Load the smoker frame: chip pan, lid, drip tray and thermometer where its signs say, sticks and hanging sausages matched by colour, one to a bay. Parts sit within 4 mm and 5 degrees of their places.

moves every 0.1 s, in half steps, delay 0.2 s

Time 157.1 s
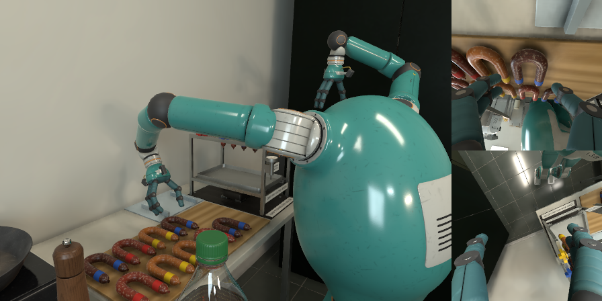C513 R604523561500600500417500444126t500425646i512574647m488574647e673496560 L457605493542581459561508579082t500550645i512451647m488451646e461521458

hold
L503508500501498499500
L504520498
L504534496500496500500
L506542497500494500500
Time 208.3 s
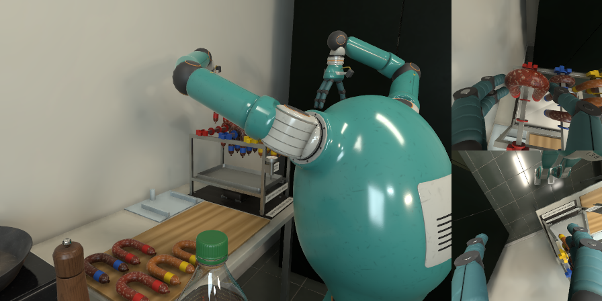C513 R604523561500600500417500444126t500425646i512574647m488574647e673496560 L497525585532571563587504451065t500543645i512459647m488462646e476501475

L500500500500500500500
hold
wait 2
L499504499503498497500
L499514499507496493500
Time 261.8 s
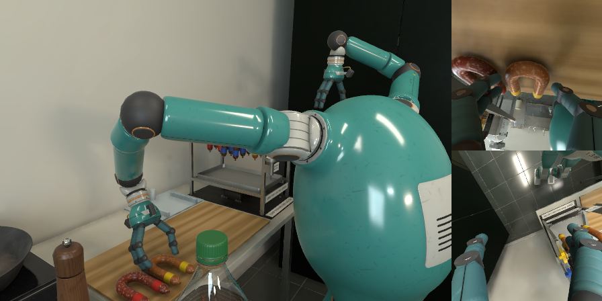C513 R604523561500600500417500444126t500425646i512574647m488574647e673496560 L461614433543581461558508581082t500550645i512451647m488451647e461518405

L500508500
hold
hold
hold
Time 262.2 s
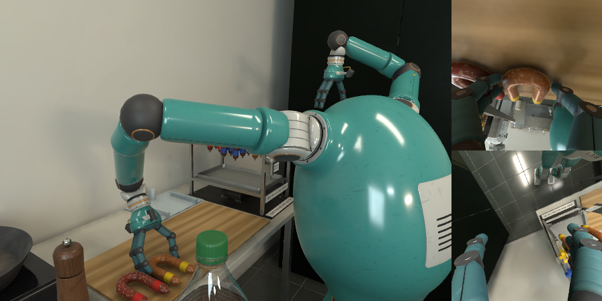C513 R604523561500600500417500444126t500425646i512574647m488574647e673496560 L461616434543581461559507581082t500550645i512451647m488451647e460519407

hold
Lt500495500i500505500m500505500
hold
Li500505500m500505500
Li500505500m500505500
Li500505500m500505500
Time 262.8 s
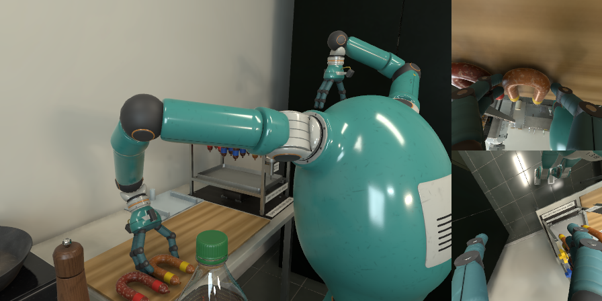C513 R604523561500600500417500444126t500425646i512574647m488574647e673496560 L461617434543581462558507581076t500548645i512455647m488455647e460519407

Lt500501500i500501500m500501500
Lt500493500i500504500m500504500
Lt500486499i500509499m500509499
Lt500480499i500513499m500513499
Li500513499m500513499
L499498499500500503500t500479498i500516499m500515499
L497496500504500507500i500516498
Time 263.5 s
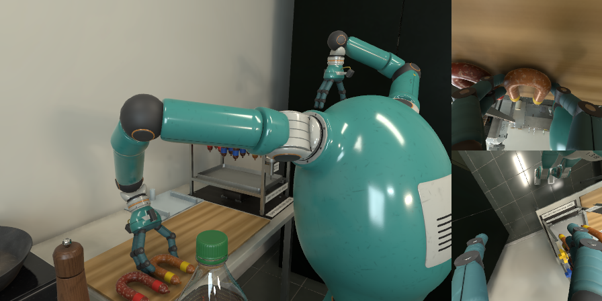C513 R604523561500600500417500444126t500425646i512574647m488574647e673496560 L461617434543581461558507581070t500545645i512458646m488459646e460519407

L494488503509500514500m500515498
L492478506515500522500
L489474509519500529500
L483472512522500532500
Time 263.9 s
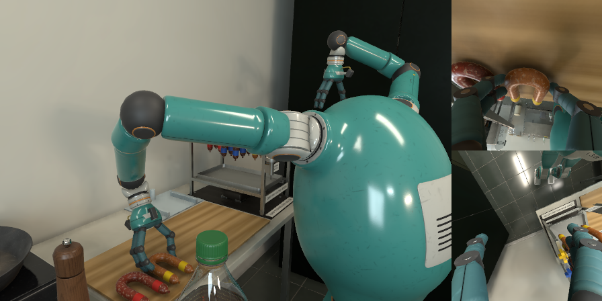C513 R604523561500600500417500444126t500425646i512574647m488574647e673496560 L460615434537586465558508581066t500543646i512460647m488460646e462517404

L478474515522500532500
L472474518522500532500
L471476519522500532500
L468476522522500532500
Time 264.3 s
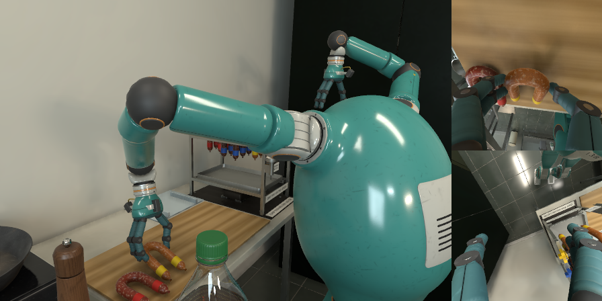C513 R604523561500600500417500444126t500425646i512574647m488574647e673496560 L455609437515597480556509583066t500543646i512460647m488461646e468511393

L464462532516500524500
L457438545509500511500
L459420558i500516498m500511499
L467412565503504500500
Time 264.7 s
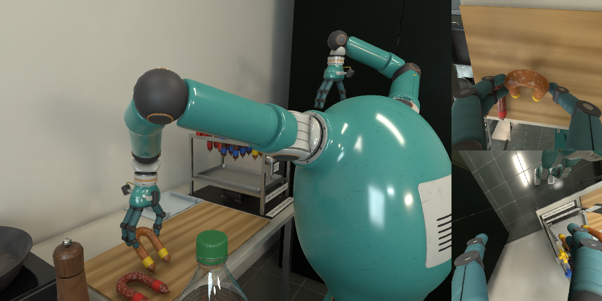C513 R604523560500600500417500444126t500425646i512574647m488574647e673496560 L447602444495600493554508584065t500543646i512460647m488463646e473507387

L478412567507512501500
L489414570511522502500
L499416574516528504500
L509418575519530504500
